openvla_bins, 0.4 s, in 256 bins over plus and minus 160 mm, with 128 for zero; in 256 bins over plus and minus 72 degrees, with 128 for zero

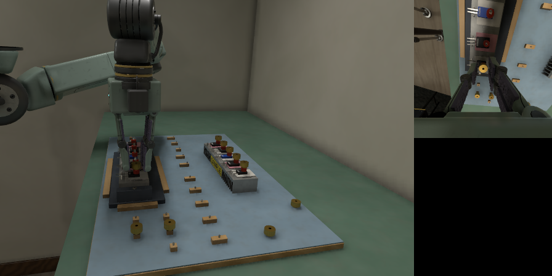R -133 40 544, -5 95 30, 93 -6 37, 23. Base. Camera 292, 5 -95 -29

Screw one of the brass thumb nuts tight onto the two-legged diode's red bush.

128 128 128 129 103 120 48 128 128 128
